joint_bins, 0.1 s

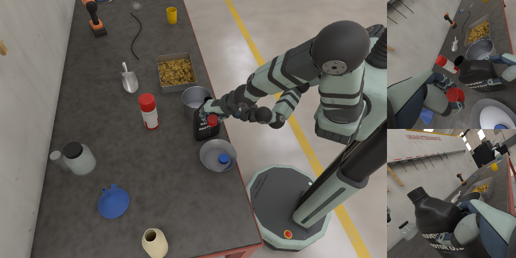R joints 35 -5 86 85 -65 36 -77, 464 202 126, 49 86 -10, 87 -49 1, 50, tips 13 9 104, 17 72 105, 4 72 105, -10 72 102. L joints 167 19 -7 139 9 13 -13, 420 279 211, 1 -1 -100, -100 -9 -1, 32, tips 11 -18 104, 18 -61 106, 4 -64 106, -11 -57 102. Torso joints 786. Camera 161 775 910, 34 -48 -81, -83 -56 -1

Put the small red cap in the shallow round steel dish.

128 128 128 128 128 128 128 112 128 128 128 128 128 128 128 128 128 128 128 128 125 147 112 126 112 127 82 55 129 127 128 128 128 128 128 128 128 128 128 128 128
